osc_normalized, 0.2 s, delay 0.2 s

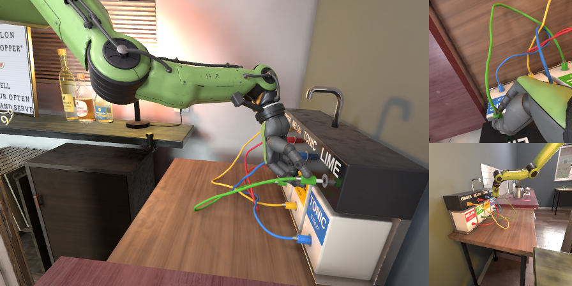R 426 -599 194, -15 -94 -30, 21 27 -94, 5, tips 16 33 124, 16 61 125, 7 45 63, -10 43 56. Base. Camera 43 -767 393, 62 70 -34, 76 -65 5

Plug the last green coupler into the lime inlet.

[0.001, -0.001, -0.002, 0.000, 0.000, 0.000, 1.00, 0.000, 0.000, 0.000, 0.000, 0.000, 0.000, 0.000, 0.000, 0.000, 0.000, 0.000, 0.000, 0.000, 0.000, 0.000]
